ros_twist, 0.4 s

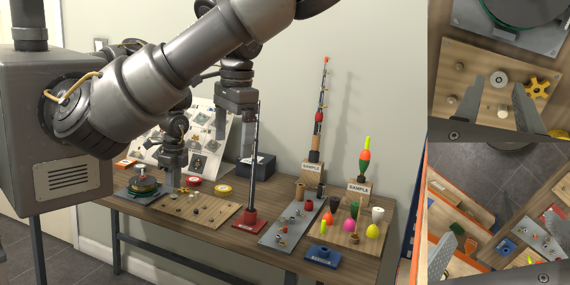R 355 -270 313, -1 0 -100, 26 97 0, 110. L 457 107 43, 0 0 -100, 90 44 0, 35. Camera -159 -835 561, 60 73 -31, 78 -62 4

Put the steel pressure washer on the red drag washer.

right_twist: {linear: {x: 0.000, y: 0.000, z: 0.000}, angular: {x: 0.00, y: 0.00, z: 0.00}}
right_gripper: {position: 0.110}
left_twist: {linear: {x: 0.002, y: -0.003, z: -0.048}, angular: {x: 0.00, y: 0.00, z: 0.00}}
left_gripper: {position: 0.035}
